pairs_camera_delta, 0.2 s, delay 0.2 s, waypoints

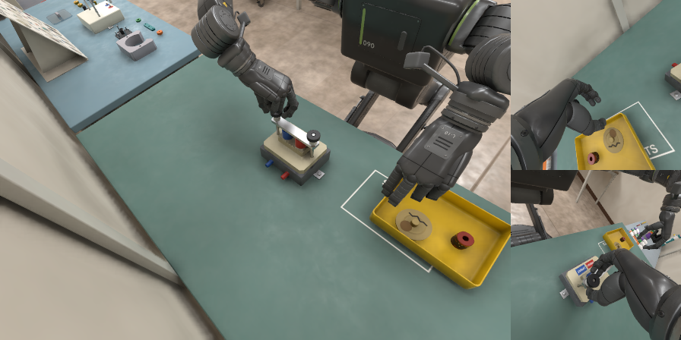R 50 -147 644, 12 55 83, 94 19 -27, 32, tips 15 23 124, 24 70 125, 6 70 125, -10 43 56, -22 41 51. L 262 28 472, 12 55 83, 72 -63 30, 34, tips 15 -22 125, 23 -71 126, 7 -72 126, -10 -40 66, -21 -39 59. Base. Camera 606, -13 -55 -83

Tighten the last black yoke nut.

R: position x=+1 y=+0 z=+0 rotation rx=-6.1 ry=-27.6 rz=-41.8 grip=+2 thumb thumb_x=+0 thumb_y=+0 thumb_z=+0 index index_x=-1 index_y=+2 index_z=+0 middle middle_x=+0 middle_y=+1 middle_z=+0 ring ring_x=+0 ring_y=-3 ring_z=+5 little little_x=+1 little_y=-2 little_z=+7 | L: position x=+1 y=+0 z=-1 rotation rx=+0.0 ry=+0.1 rz=+0.1 grip=+1 thumb thumb_x=+0 thumb_y=+0 thumb_z=+0 index index_x=+1 index_y=+0 index_z=+0 middle middle_x=+0 middle_y=+0 middle_z=+0 ring ring_x=+0 ring_y=+0 ring_z=+0 little little_x=+0 little_y=+0 little_z=-1 | base forward=+0 left=+0 turn_left=+0.0
